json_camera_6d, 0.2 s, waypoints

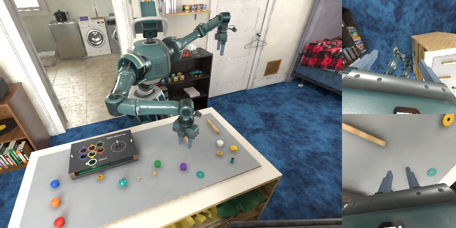R 68 142 876, 3 80 59, 83 31 -46, 36. L 344 -443 1287, 2 81 58, -2 58 -81, 110. Base. Camera 1573, -2 -81 -58
{"right": {"position": [0.068, 0.142, 0.876], "rotation": [0.550, -0.507, 0.663, 0.835, 0.310, -0.456], "gripper": 0.036}, "left": {"position": [0.344, -0.443, 1.287], "rotation": [1.000, -0.008, -0.030, -0.020, 0.582, -0.813], "gripper": 0.110}, "base": [0.000, 0.000, 0.000]}

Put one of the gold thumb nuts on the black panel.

{"right": {"position": [0.134, 0.151, 0.880], "rotation": [0.468, -0.533, 0.705, 0.883, 0.251, -0.396], "gripper": 0.036}, "left": {"position": [0.344, -0.444, 1.287], "rotation": [1.000, -0.007, -0.030, -0.020, 0.582, -0.813], "gripper": 0.110}, "base": [0.000, 0.000, 0.000]}
